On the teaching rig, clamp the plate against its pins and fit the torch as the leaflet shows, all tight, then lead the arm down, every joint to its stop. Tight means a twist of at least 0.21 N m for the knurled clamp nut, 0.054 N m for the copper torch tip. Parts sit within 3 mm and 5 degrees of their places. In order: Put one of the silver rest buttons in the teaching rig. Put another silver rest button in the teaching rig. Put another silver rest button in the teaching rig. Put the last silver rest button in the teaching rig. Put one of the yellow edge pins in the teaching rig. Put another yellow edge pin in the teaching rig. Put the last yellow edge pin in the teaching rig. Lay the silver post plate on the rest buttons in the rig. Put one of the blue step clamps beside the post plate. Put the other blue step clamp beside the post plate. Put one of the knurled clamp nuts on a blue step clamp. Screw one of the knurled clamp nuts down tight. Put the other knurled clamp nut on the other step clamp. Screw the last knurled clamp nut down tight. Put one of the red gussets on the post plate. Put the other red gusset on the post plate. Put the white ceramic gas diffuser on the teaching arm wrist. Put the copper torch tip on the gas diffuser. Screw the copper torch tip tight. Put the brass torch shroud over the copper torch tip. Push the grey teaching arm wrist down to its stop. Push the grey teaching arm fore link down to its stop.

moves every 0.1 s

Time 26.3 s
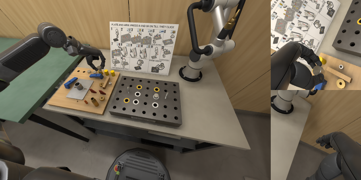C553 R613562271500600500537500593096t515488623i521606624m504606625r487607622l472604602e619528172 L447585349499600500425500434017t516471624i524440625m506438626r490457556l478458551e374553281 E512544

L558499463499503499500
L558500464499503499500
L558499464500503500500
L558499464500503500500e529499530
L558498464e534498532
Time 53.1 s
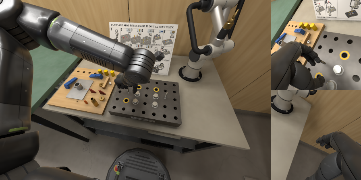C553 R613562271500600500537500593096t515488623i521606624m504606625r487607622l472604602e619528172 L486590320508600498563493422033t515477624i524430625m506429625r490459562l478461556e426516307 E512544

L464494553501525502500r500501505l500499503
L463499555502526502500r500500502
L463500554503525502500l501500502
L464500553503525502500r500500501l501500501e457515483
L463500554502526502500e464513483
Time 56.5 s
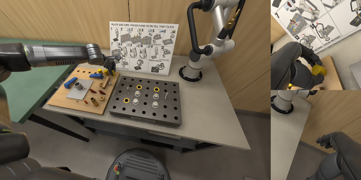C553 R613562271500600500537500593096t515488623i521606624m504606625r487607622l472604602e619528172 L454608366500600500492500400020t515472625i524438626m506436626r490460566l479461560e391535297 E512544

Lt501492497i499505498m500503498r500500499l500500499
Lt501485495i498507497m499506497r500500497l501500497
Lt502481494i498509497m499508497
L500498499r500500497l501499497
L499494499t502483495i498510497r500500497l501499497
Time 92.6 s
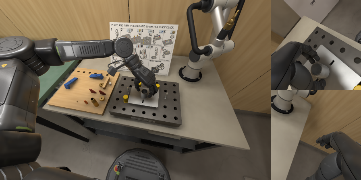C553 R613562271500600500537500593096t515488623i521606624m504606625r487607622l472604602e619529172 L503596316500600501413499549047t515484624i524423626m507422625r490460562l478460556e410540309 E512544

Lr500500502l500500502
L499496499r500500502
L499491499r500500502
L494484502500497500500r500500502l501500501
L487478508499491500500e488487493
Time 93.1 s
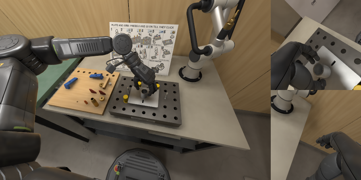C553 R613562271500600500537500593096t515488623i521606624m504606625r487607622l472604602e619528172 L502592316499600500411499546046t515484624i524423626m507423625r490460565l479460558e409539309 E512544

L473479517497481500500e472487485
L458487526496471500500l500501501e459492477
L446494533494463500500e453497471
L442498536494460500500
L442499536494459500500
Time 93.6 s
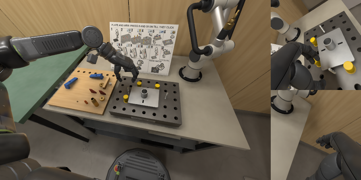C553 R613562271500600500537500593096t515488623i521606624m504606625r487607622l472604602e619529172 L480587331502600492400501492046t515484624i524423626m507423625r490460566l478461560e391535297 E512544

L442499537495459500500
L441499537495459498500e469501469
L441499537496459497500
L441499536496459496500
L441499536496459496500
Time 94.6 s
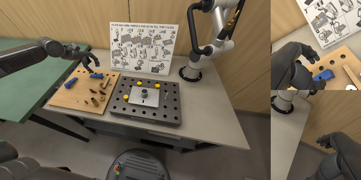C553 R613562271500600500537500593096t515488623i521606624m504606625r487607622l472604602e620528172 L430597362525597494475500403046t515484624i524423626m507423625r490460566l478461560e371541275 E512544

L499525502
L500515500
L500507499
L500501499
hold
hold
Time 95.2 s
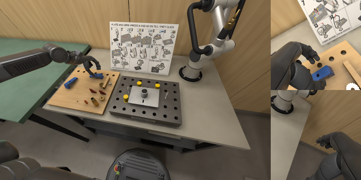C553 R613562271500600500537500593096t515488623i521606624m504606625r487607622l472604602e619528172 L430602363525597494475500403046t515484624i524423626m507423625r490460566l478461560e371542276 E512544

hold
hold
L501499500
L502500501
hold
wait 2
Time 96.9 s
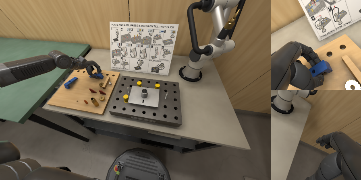C553 R613562271500600500537500593096t515488623i521606624m504606625r487607622l472604602e619528172 L430610362525597494476500403029t515475624i524431625m506430625r490460565l479461559e371544277 E512544

Lm500497501l500500501
Lt500495500i500505500m500504500
Lt500493500i500505500
Lt500493500i500505500m500505500
Lt500495500i500505500m500505500
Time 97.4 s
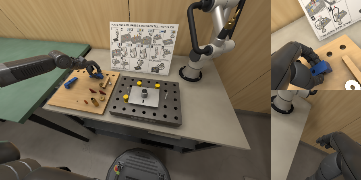C553 R613562271500600500537500593096t515488623i521606624m504606625r487607622l472604602e619528172 L430610362525597494476500403022t515471625i524434626m507434625r490460566l479461560e371544277 E512544

Lt500500499i500501500
Lt500493498i500503499m500502499
Lt502481494i499508497m499507497r500500497l500500498
Lt503470489i498514496m499511495
L500497500t504468487i498515495m499513494r500500497l501500497
L500492500m499514494r500500497
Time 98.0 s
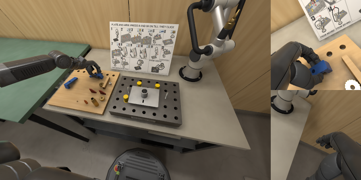C553 R613562271500600500537500593096t515488623i521606624m504606625r487607622l472604602e619528172 L430610362525597494476500403019t515469624i524435625m506435625r490460563l479461557e371544277 E512544

L500482500t503470488i498516495r500500497l501499498
L500470500r500500497l501500498
L502457499m500514494r500500497l500500498e498489496
L505444498501500501500e498486495
L517445492r500499497l500500498e502485498
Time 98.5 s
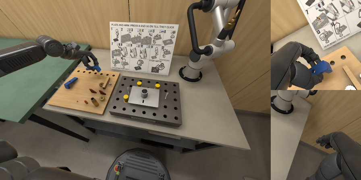C553 R613562271500600500537500593096t515488623i521606624m504606625r487607622l472604602e620529172 L431591362525597495476501403019t514469624i524436625m506435625r490460559l479460554e371541275 E512544

L536458483500499503500e505486505
L553475476500499504500e511484513
L561489472501499505500t505470488r500499499l500499499e516480518
L563496471501500504500
L563499471501500504500
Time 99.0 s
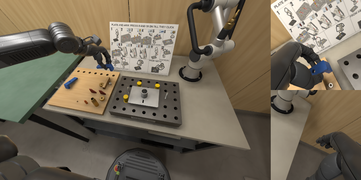C553 R613562271500600500537500593096t515488623i521606624m504606625r487607622l472604602e619528172 L458582349518598496477500403019t515469624i524435625m506435625r490459557l478459552e376532281 E512544

L564499471500500504500r500499499l500499499
L564499471500499504500e544475534
L563499471501499504500e552473533
L563499470501499504500e558474531
L563499470501499504500e563479529
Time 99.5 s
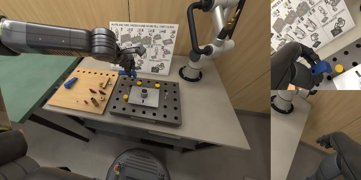C553 R613562271500600500537500593096t515488623i521606624m504606625r487607622l472604602e619528172 L490583334510599498479500402019t515469624i524435625m506435625r490458556l478459551e399520298 E512544

L562499471501500504500e569479523
L562499471501500504500
L562498471501499504500
L562499470501499504500e577490506
L560502471501500504500e576493499
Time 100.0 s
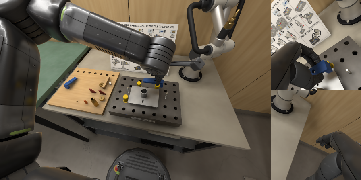C553 R613562271500600500537500593096t515488623i521606624m504606625r487607622l472604602e619528172 L522583320503600499480500402019t515469624i525435625m506435625r490458556l478459551e436512306 E512544

L550509476501500503500
L534519483500500502500
L517522491
L505519497
L500511499
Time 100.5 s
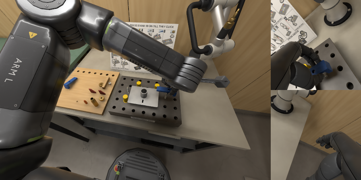C553 R613562271500600500537500593096t515488623i521606624m504606625r487607622l472604602e619528172 L534592314500600499480499402019t515469624i525435625m506435625r490458556l478459551e456515306 E512544

L498504499501500500500
L499500499i497516494r499499499
hold
hold
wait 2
L498498500
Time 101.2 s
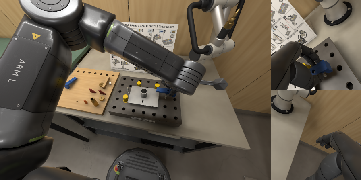C553 R613562271500600500537500593096t515488623i521606624m504606625r487607622l472604602e619528172 L534593314500600500480500402019t515469624i524435625m506435625r490457556l478459551e457516306 E512544

hold
L498498499
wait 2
L499498500
hold
L499500499500499501500
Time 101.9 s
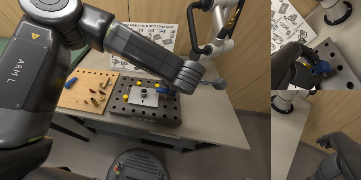C553 R613562271500600500537500593096t515488623i521606624m504606625r487607622l472604602e619528172 L534593314500600500480500402019t515469624i524435625m506435625r490457556l478459551e456516307 E512544

L499502499500498502500
L499503499500498502500
L499502499
L499502499
L499503500
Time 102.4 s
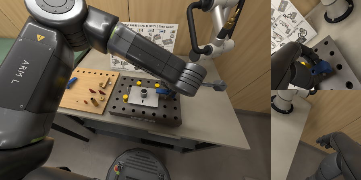C553 R613562271500600500537500593096t515488623i521606624m504606625r487607622l472604602e619528172 L534595313497600500482500402019t515469624i524435625m506435625r490457556l478459551e458517306 E512544

L499504500e504500499
L499506500
L499507499
L499509499
L499508499
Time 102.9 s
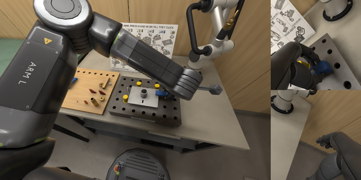C553 R613562271500600500537500593096t515488623i521606624m504606625r487607622l472604602e619529173 L534600314497600500482500402019t515469624i524436625m506435625r490457556l478459551e460519307 E512544

L499508499
L499505499
L499503500
L499501500
hold
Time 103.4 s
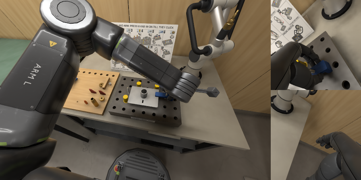C553 R613562271500600500537500593096t515488623i521606624m504606625r487607622l472604602e619529173 L534602314497600500482500402019t515469624i524436625m506435625r490457556l478459551e460521308 E512544

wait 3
L499499499
hold
hold
Lt502484495i498508497m500507497
L499498499t500501500i500501500m500501500
L499497499i500499500m500499500
L499495499t500501500i500499500m500498500
L499491500t500501500i500498500m500498500
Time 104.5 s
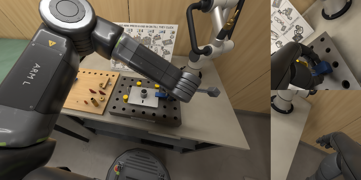C553 R613562271500600500537500593096t515488623i521606624m504606625r487607622l472604602e619529173 L534601313497600500482500402024t515472625i524433625m506433625r490457556l478459551e460521308 E512544

L499485500t500502500i500497500m500497500
L497476501t500507500i500494500m500495500r500501504l500500502e495485495
L491468502499498500500t500506500i500496500m500497500r500501503l500501503
L472470505499492501500t500504500i500498500r500502507l501503504
L452479509498486502500r500501504l501502505
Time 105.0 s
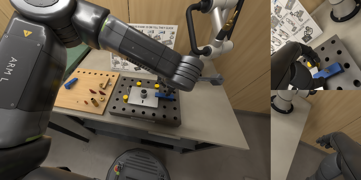C553 R613563272500600500537500593096t515488623i521606624m504606625r487607622l472604602e619529173 L527590315497600499489499401034t515478625i524428625m506429625r490459561l478461555e454514306 E512544

L439488513497482503500l500500503e457490500
L434495514497481503500r500500502l501500503e456492498
L433499514497481503500r500500502e455496497
L433499514497480503500r500500502l501500502e454497495
L432500514497480503500r500500502e453500493
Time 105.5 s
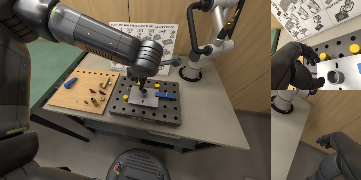C553 R613562271500600500537500593096t515488623i521606624m504606625r487607622l472604602e619529172 L495587322494600492522494403035t515478625i524428625m506429625r490459564l479461559e431510305 E512544

L433500514497480503500l500500501e453502491
L432500514497480504500e453505489
L433500514497481504500e454505486
L433499514497481503500
L433499513497480502500
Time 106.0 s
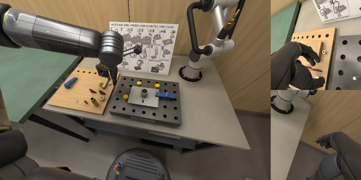C553 R613562271500600500537500593096t515488623i521606624m504606625r487607622l472604602e619528172 L461587329494599485554490416035t515478625i524428625m506429625r490459565l479461560e406513298 E512544

L433499513497480502500
L433499514496481501500e460513478
L433500514496481501500e462512476
L432500514496481501500e467513477
L432500514497481501500e471514478
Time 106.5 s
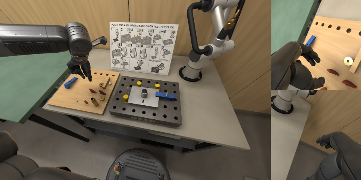C553 R613562271500600500537500593096t515488623i521606624m504606625r487607622l472604602e619529172 L427587335499597476579486440035t515478625i524428625m506429625r490459565l479461560e386520287 E512544

L433499514497481501500e476514481
L434500514497480501500
L434500514497481501500e484519489
L434506513496481501500
L438513513496482500500
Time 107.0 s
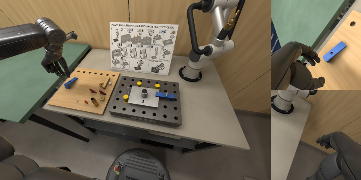C553 R613562271500600500537500593096t515488623i521606624m504606625r487607622l472604602e620529172 L394589342508595471594483471035t515478625i524428625m506429625r490459565l479461560e376529280 E512544

L458524509498488500500e496518502
L480531504500494501500
L495529501
L500520501
L501509500
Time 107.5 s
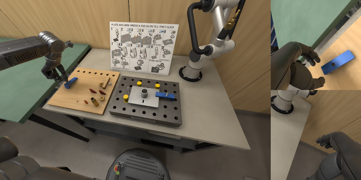C553 R613562271500600500537500593096t515488623i521606624m504606625r487607622l472604602e619528172 L386601344510595471596483479035t515478625i524428625m506429625r490459565l479461560e375535281 E512544

L500503500
hold
L500499500
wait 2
L501499500
L502499501
hold
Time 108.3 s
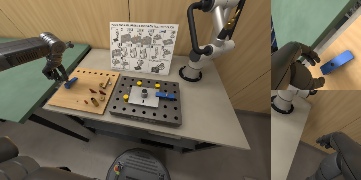C553 R613562271500600500537500593096t515488623i521606624m504606625r487607622l472604602e620528172 L386602344510595471596483479035t515478625i524428625m506429625r490459565l479461560e375535281 E512544

hold
hold
L500503499
L500508499
L500514499
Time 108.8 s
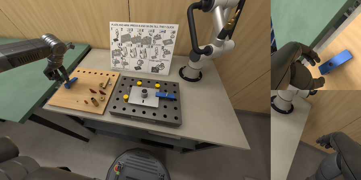C553 R613562271500600500537500593096t515488623i521606624m504606625r487607622l472604602e619529172 L387604344510595471596483479035t515478625i524428625m506429625r490459565l479461560e375536281 E512544

L500517499e499511501
L500514499500501500500
L500508499
L500501501
hold
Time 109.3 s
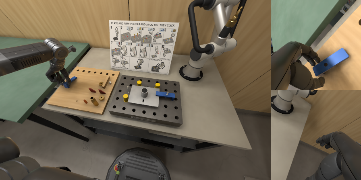C554 R613560270500600500537500593096t515488623i521606624m504606625r487607622l472604602e619528172 L386608343510595471596483478035t515478625i524428625m506429625r490459565l479461560e375538281 E512544

L500500500
hold
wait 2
Lt500496500i500503500m500503500
Lt500494500i500505500m500505500
Li500505500m500505500
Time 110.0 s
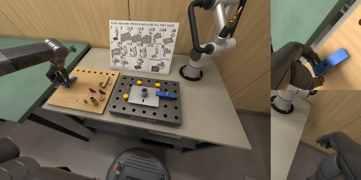C554 R613561270500600500537500593096t515488623i521606624m504606625r487607622l472604602e619528172 L386608343510595471596483478027t515474625i524432625m506432625r490459565l479461560e375538281 E512544

Lt500495500i500505500m500505500
Lt500495500i500505500m500505500
Lt500499500i500501500m500501500
Lt501487496i499505498m500505497r500500499l500500499
Lt503476491i498511496m499510495r500500497l501500497
L501498499t504469487i498515495m499514493
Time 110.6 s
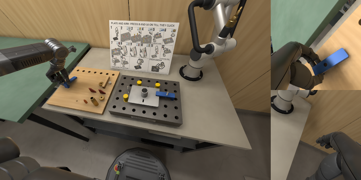C554 R613561270500600500537500593096t515488623i521606624m504606625r487607622l472604602e619528172 L386608343510595471596483478020t515470624i524435625m506435625r490459564l479461558e375538281 E512544

L500494500t503471488r500500497l501499497
L500488500i498516495m499515494r500500497l501500497
L500476500l500500498
L501464499r500500497l500500498
L506450499500502499500
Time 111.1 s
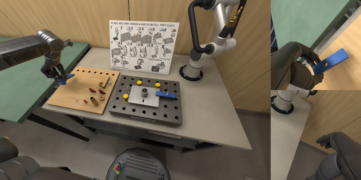C554 R613561270500600500537500593096t515488623i521606624m504606625r487607622l472604602e619528172 L387597343510595471596483478019t515469624i524434626m505435625r490460559l479461554e375536280 E512544

L514443497501506499500r500499497l500499498e500483495
L535453493502516498500
L555470488504526498500
L567488486504531497500i498517494r500499498l500499498
L570494486505533496500e505493504
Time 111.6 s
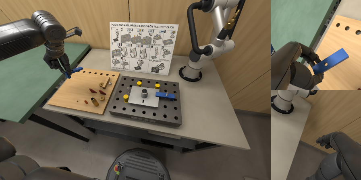C553 R613562271500600500537500593096t515488623i521606624m504606625r487607622l472604602e619528172 L409582339503596474581482444019t515469624i524434626m505435625r490458556l478459552e375532279 E512544

L571498486504533496500e508490508
L571499485504534495500e511490511
L570499485503533494500e514491514
L570499485502533494500e516490516
L571499485501533493500e520491519
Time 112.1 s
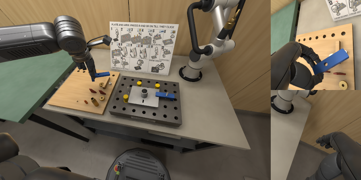C553 R613562271500600500537500593096t515488623i521606624m504606625r487607622l472604602e619528172 L445582332496598479534482408019t515469624i524435625m505435625r490458556l478459551e381527285 E512544

L570499485501533493500e523491520
L569501486501533493500e526491521
L566503486501532493500
L551512489500525494500
L532521493500516496500t502473489i497517494r500499500l500499500
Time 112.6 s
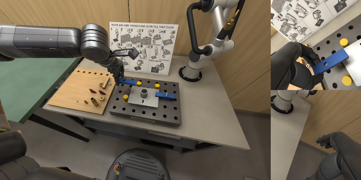C553 R613562271500600500537500593096t515488623i521606624m504606625r487607622l472604602e619528172 L475585326495598482484482403019t515469624i524435625m505435625r490458556l478459551e394524296 E512544

L514523498
L504517499500502498500
L500509499
hold
hold
hold
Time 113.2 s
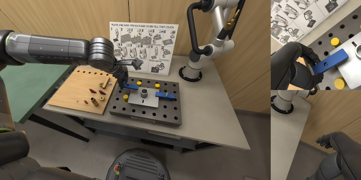C553 R613562271500600500537500593096t515488623i521606624m504606625r487607622l472604602e619529172 L477592325496598483480482404019t515469624i523434625m505435625r490457556l478458551e396527299 E512544

hold
hold
L498499500
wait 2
L499499500t501473490
hold
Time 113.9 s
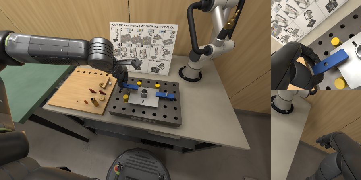C553 R613562271500600500537500593096t515488623i521606624m504606625r487607622l472604602e619529172 L477592325496598483480482404019t514469624i523435625m505435625r490457556l478458551e395528298 E512544

hold
L498498500502501493500
L497499501504501488500
L496502500503501490500
L498505500t503472489
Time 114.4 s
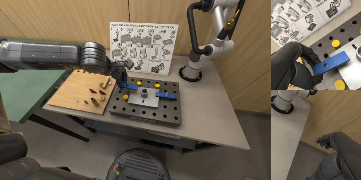C553 R613562271500600500537500593096t515488623i521606624m504606625r487607622l472604602e619529172 L477593326507599486477488403019t513470624i523436625m505435625r490457556l478458551e390531295 E512544

L499505500
L500504500e502497501
L500503500e501498500
L499503500
L499505499
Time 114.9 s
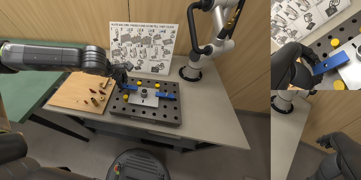C553 R613562271500600500537500593096t515488623i521606624m504606625r487607622l472604602e619528172 L477595326508599486477488403019t512470624i523436625m505435625r490457556l478458551e389532295 E512544

L499507499t505471489
L499510499
L499512499
L499509499
L499507499
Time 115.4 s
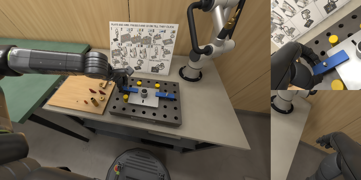C553 R613562271500600500537500593096t515488623i521606624m504606625r487607622l472604602e619528172 L477600325507599486477488403019t514470624i523436625m505435625r490457556l478458551e390534296 E512544

L499505500
L499504500
hold
hold
L499500499500497500500
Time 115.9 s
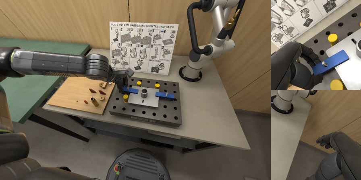C553 R613562271500600500537500593096t515488623i521606624m504606625r487607622l472604602e619528172 L477602326508599486477488403019t514470624i523436625m505435625r490457556l478458551e390535296 E512544

L499500498500495500500
hold
hold
hold
L499499499t501485495i499508497m500508497
L499498500t499500500i500501500m500501500
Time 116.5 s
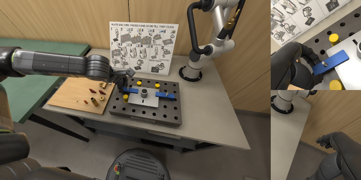C553 R613562271500600500537500593096t515488623i521606624m504606625r487607622l472604602e619528172 L477602325508599486481488403020t514470624i523435625m505435625r490457556l478458551e391535297 E512544

L499497500t500501500i500499500m500499500
L499495500t500501500i500499500m500498500
L499491499t500501500i500498500m500498500
L499485500t500502500i500498500m500498500
L497475501t501509500i500491500m500492500r500500503l501502502e497486495
